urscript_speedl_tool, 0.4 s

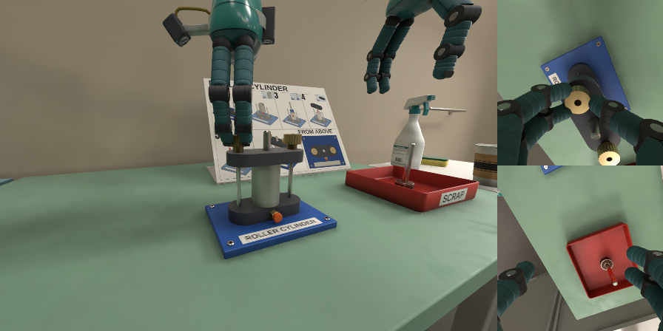R 237 -71 297, -1 100 1, -4 -1 100, 90, tips 0 -54 145, 12 53 147, -12 53 146. L -13 10 235, 0 100 0, 10 0 99, 15, tips 0 16 145, 12 -16 146, -12 -15 145. Base. Head 1 13. Camera 139, 0 22 98, 100 0 0

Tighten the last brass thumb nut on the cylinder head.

speedl(in_tool([0.000, 0.000, 0.000, 0.00, 0.00, 0.00]), a=5) # right
rq_move(72) # right
set_thumb([0.000, 0.000, 0.000]) # right
set_index([0.000, 0.000, 0.000]) # right
set_middle([0.000, 0.000, 0.000]) # right
speedl(in_tool([-0.002, -0.001, 0.000, 0.01, 0.00, 2.24]), a=5) # left
rq_move(254) # left
set_thumb([0.000, 0.000, 0.000]) # left
set_index([0.000, 0.002, -0.003]) # left
set_middle([0.000, 0.000, 0.000]) # left
set_base([0.000, 0.000, 0.000])
set_head([0.00, 0.00])
